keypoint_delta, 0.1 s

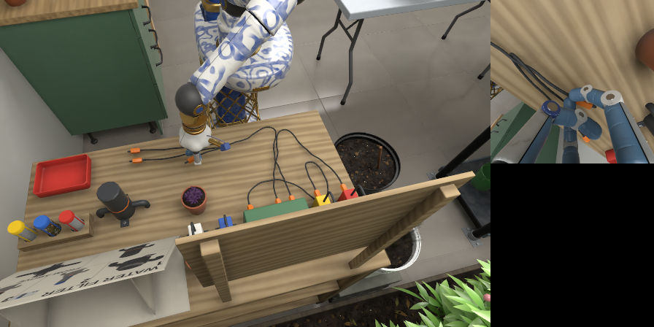R -141 762 496, -8 100 5, -81 -4 -58, 12, tips 0 28 100, 7 0 139, -7 0 139. Base. Camera 818, 0 85 52, 100 0 0

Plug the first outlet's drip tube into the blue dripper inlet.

R520480483479499498495498493t500500500i487499493m513499493
